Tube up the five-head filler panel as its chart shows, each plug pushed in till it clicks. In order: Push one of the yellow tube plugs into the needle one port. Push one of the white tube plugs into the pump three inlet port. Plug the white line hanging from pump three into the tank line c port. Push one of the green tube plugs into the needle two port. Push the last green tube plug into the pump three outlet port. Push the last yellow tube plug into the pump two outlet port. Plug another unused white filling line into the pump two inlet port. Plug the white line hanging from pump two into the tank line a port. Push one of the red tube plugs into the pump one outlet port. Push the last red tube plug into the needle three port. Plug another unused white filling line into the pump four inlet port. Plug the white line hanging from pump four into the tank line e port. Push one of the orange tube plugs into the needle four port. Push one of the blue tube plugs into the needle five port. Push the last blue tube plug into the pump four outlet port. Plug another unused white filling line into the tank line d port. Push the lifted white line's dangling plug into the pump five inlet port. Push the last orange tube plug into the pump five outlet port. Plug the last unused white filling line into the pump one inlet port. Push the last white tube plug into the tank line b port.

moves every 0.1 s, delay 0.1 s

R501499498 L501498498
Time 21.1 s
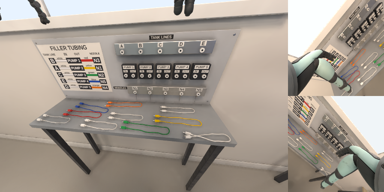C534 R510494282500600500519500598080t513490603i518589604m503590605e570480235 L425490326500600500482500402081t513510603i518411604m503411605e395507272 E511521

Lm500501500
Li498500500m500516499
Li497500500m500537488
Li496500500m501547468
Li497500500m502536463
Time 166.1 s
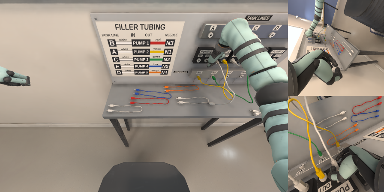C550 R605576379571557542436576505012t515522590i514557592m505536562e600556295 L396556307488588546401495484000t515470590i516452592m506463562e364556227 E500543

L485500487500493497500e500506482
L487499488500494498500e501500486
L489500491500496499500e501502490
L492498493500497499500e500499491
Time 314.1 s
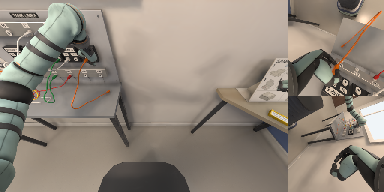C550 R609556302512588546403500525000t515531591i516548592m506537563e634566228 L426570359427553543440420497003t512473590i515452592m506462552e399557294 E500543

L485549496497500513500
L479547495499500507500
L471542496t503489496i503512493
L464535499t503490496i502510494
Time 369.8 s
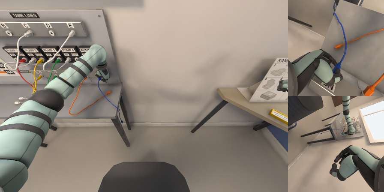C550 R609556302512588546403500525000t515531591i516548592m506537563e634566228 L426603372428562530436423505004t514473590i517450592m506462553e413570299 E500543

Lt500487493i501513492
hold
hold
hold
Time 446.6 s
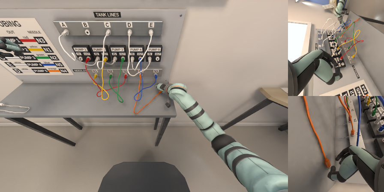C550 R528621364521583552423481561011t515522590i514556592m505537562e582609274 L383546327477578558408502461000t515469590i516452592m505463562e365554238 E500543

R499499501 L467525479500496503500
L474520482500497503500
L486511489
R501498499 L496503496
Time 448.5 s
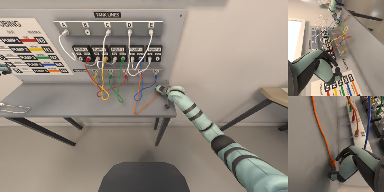C550 R527627364519583552422480560011t515522590i514556592m505537562e582611272 L372555320472577557410500457000t515469590i516452592m505463562e365565232 E500543

hold
R501502499t501499501
Rt501502501i500497500
Rt502504501i501495500
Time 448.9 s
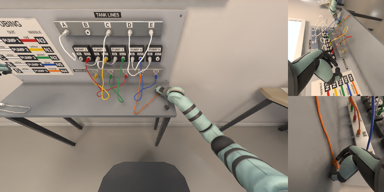C550 R527628364519583552422480560010t513524589i514556592m505537562e582611273 L372555320472577557410500457000t515469590i516452592m505463562e365565232 E500543

Ri501495500
Ri501494500
Ri500499500
Rt501499500i500497498
Rt502504498i501493496m500500498
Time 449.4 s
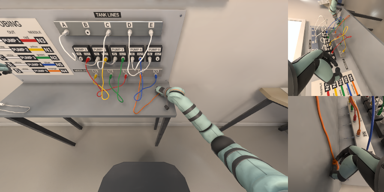C550 R527628364519583552422480560005t513527590i515552592m505537562e582611273 L372555320472577557410500457000t515469590i516452592m505463562e365565232 E500543

Rt502509496i502488493m500500497
Rt503510496
Rt503511496i503488494m500500497
Rt503511496
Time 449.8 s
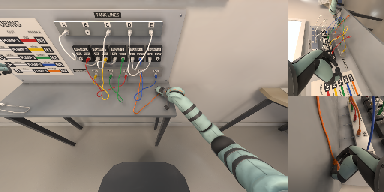C550 R527628364519583552422480560004t513527589i515550591m505537559e582611272 L372555320472577557410500457000t515469590i516452592m505463562e365565232 E500543

Rm500500497
Rt503511496i496490495
hold
Rt504511495m500500498
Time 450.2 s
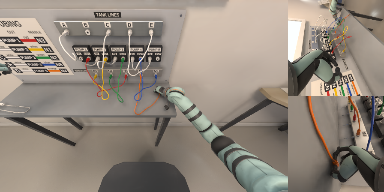C550 R527628364519583552422480560001t512529589i523547590m505537556e582611273 L372555320472577557410500457000t515469590i516452592m505463562e365565232 E500543

R502500498
R507495492
R513488485t506511495i495490494m500501498
R517477478500497501500t505509496
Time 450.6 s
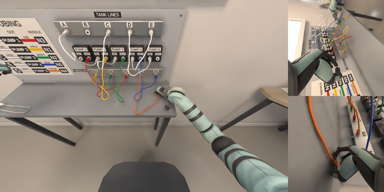C550 R529626362519583552422480560000t512529589i523547591m505537555e585611270 L372555320472577557410500457000t515469590i516452592m505463562e366565232 E500543

R521469473501494502500t506510495
R520463472501491504500t504512494i502489494
R517459474501488505500e535482492
R513456477501485506500e534477495
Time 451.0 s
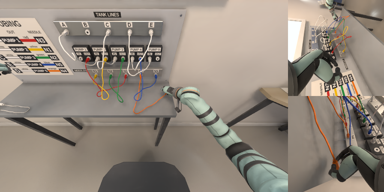C550 R537613351510583555418476551003t516528590i515549592m505538553e600606265 L371555320472577557410500457000t515469590i516452592m505463562e365565232 E500543

R509454480501484507500e532473499
R503452487501484507500e525470507
R495451494501483507500e515471516
R484455506501483508500e500476526
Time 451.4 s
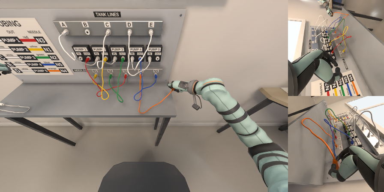C550 R538593344489582556411467530003t516528590i515549592m505538553e610594268 L371555320472577557410500457000t515469590i516452592m505463562e365565232 E500543

R476462517500483508500e486481535
R475468528499484507500e476484539
R478475535499486506500e470487538
R484485540500489505500
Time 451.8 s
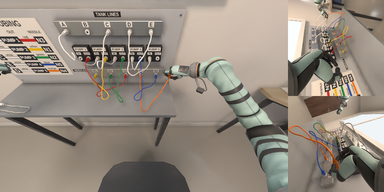C550 R528578353467580550410458508003t516528590i515549592m505538553e601586284 L371555320472577557410500457000t515469590i516452592m505463562e365565232 E500543

R489493542500492504500
R488496532
R484498519501499501500t500512494i502489493
R487499508
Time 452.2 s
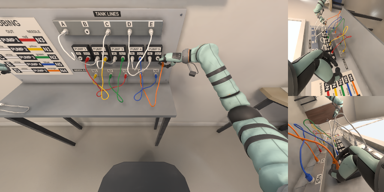C550 R521575368459579546411454499003t516528590i515549592m505538553e589581293 L371554320472577557410500457000t515469590i516452592m505463562e365565231 E500543

R493498502
R498498500t501510495i502490495
Rt501506497i501494497m500500499
R501499499t501504498i501495498
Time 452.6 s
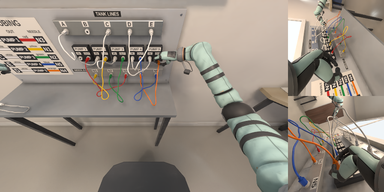C550 R517575370458578546411454499003t515528590i515549592m505538553e587581295 L372554320472577557410500457000t515469590i516452592m505463562e365565232 E500543

hold
hold
Rt500505498
hold
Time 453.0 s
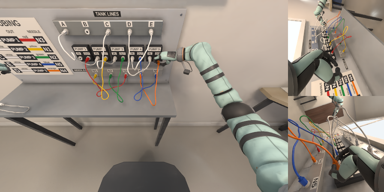C550 R517575370459578546411454499004t515527589i515549592m505538552e587581294 L371554320472577557410500457000t515469590i516452592m505463562e365565232 E500543

R501498499
R499498501
R498498504
R499498505
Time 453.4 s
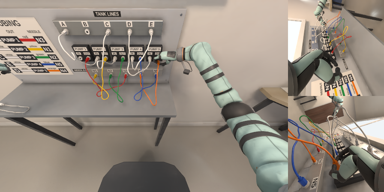C550 R517575371458578546411454499004t514527589i516549592m505538552e586581295 L371554320472577557410500457000t515469590i516452592m505463562e365565232 E500543

R500498504
R501498503
R502497503
R503497504
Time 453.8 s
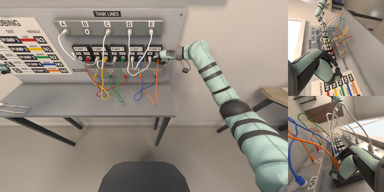C550 R516575373458578546411454499004t515527589i516549592m505538552e585580296 L371554320472577557410500457000t515469590i516452592m505463562e365565232 E500543

R503497504
Rt500506497i501493496
Rt500508497i501492496
Rt500509496i501491495
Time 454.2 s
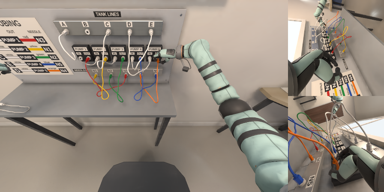C550 R517574375458578546411454499004t515527589i515549592m505538552e584579297 L372554320472577557410500457000t515469590i516452592m505463562e365565232 E500543

R502499501t500510496i502490495
Rt500512495i502489494
Rt501514493i503487492m500500501
R501499503t501518490i503484489
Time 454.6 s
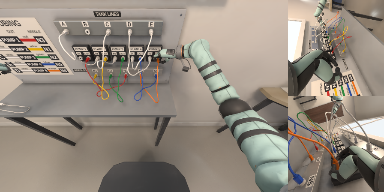C550 R517574375458578546411454499003t515527589i515549592m505538552e584579297 L372554320472577557410500457000t515469590i516452592m505463562e365565232 E500543

R501499504t502518490
R502499505t502519489i504482488
R502499506
R502499506
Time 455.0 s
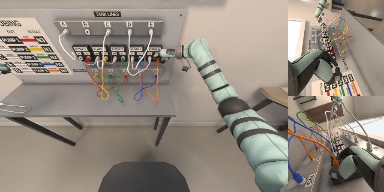C550 R517574376458578546411454499003t516528589i516549592m505538553e583578299 L371554320472577558410500457000t515469590i516452592m505463562e365565233 E500543

R502499506
R502500506
R501500504
R501499503
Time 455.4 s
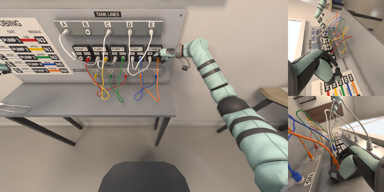C550 R517574378458578546411454499003t516528589i516549592m505538553e582578299 L372554320472577557410500457000t515469590i516452592m505463562e365565233 E500543

R501498504
hold
R502498505
hold
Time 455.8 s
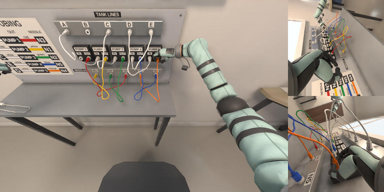C550 R517574378459578546411454499003t517528589i516549592m505538553e582578300 L371554321472577558410500457000t515469590i516452592m505463562e365565233 E500543

R502499505
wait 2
R502499500t500515492i503485490
R502499496t499513494i502487492
R501499496t500511495i502488493
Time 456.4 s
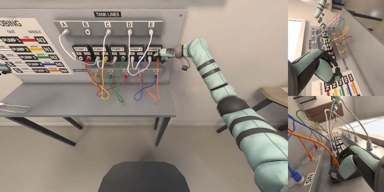C550 R517574377459578547411454499003t515528590i516549592m505538553e583578298 L372555320472577557410500457000t515469590i516452592m505463562e365565232 E500543

Rt500508497i501492496
R501498498t501503499i500497499
R501498499t501500500i499500500
Rt501499500i500501500
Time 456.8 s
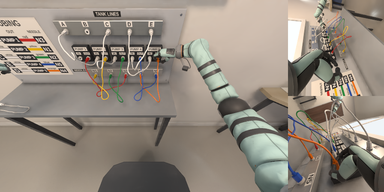C550 R517574376459578546411454499004t515526590i516549592m505538553e583578298 L371554320472577557410500457000t515469590i516452592m505463562e365565232 E500543

Rt501498499i500502499
Rt500498499i500502499
R501499499t499494500i499507500m500500501
Rt499496501m500499505
R502497497t499498501i499504500m500500505 L500499499t499503500i499497500
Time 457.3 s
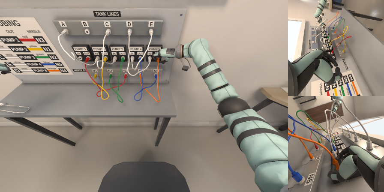C550 R517575376459578546411454499013t515521590i515556592m505537554e583578298 L371554320472577557410500457000t515469590i516452592m505463562e365565232 E500543

R505493491m500500505 L495501499500499500500t499509501i498492499
R509488484m500500505 L489504500500497499500t500508500
R517483474t500501500 L485507500500494499500t500506500
R525482467 L482509500501493499500i500498500
